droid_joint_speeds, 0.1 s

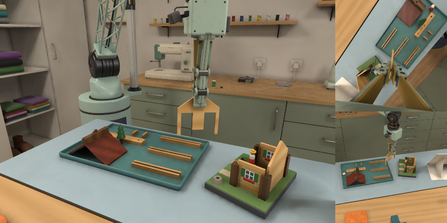R joints 5 33 86 0 63 -62, 845 -76 211, -2 0 -100, -83 55 1, 4. Torso joints 32. Base. Camera 1274 -512 382, -75 57 -32, 61 79 0

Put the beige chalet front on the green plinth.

[-0.12, 0.26, -0.79, -0.02, 0.50, -1.13, 1.00, 0.000, 0.000, 0.000, 0.00]
